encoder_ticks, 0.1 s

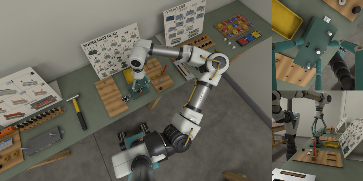R joints 131 48 -111 109 -65 91 48, 445 -160 110, -8 -2 -100, -99 -14 8, 65, tips 0 -45 199, 29 20 199, -29 20 199. Torso joints 250. Camera 143 -27 868, 34 -12 -93, -35 -94 0
3538,2594,783,3291,1310,3082,2600,65,0,-45,199,29,20,199,-29,20,199,250

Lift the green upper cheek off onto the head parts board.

3560,2615,798,3325,1289,3066,2619,50,0,-31,198,26,7,197,-26,9,197,250
